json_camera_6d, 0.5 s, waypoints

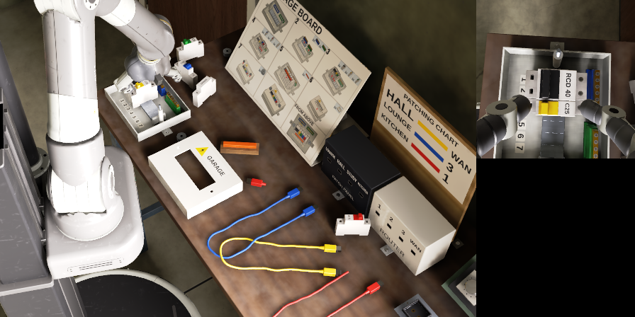R -257 -206 1980, -22 28 93, 84 -43 33, 53, tips 0 -39 175, 30 93 177, 0 37 178, -30 93 177. Camera 1521, 0 -62 -79
{"arm": {"position": [-0.257, -0.206, 1.980], "rotation": [-0.495, -0.858, 0.137, 0.839, -0.432, 0.330], "gripper": 0.053, "thumb": [0.000, -0.039, 0.175], "index": [0.030, 0.093, 0.177], "middle": [0.000, 0.037, 0.178], "ring": [-0.030, 0.093, 0.177]}}

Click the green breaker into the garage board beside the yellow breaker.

{"arm": {"position": [-0.256, -0.218, 1.965], "rotation": [-0.486, -0.862, 0.142, 0.844, -0.420, 0.335], "gripper": 0.061, "thumb": [0.000, -0.043, 0.176], "index": [0.030, 0.124, 0.157], "middle": [0.000, 0.041, 0.178], "ring": [-0.030, 0.124, 0.158]}}
